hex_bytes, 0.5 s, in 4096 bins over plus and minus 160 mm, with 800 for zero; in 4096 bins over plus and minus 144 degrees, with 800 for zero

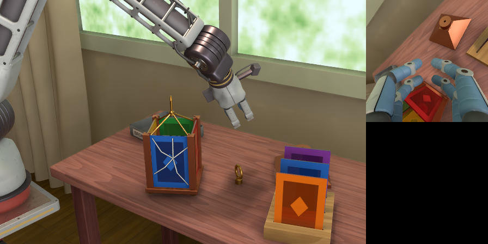R 119 449 1059, 32 80 51, 32 41 -85, 15, tips 18 -16 147, 18 16 147, -18 16 146, -18 -17 146. Base. Camera 658, -2 40 92, 100 4 0

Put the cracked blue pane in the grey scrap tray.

32D75A5358407A08EDDE6800800800800800800800800800800800800800800800
